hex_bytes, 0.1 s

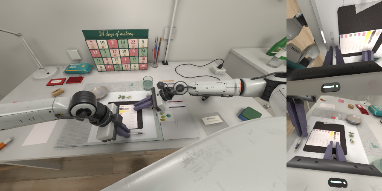R -39 456 313, -82 57 -2, -3 0 100, 14. L -77 461 164, 34 94 2, -7 0 100, 12. Base. Head -22 49. Camera 483, 0 75 66, 100 0 0

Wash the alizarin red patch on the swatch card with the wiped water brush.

800800800800800800E397E880179B80980181AEDE800800800800800
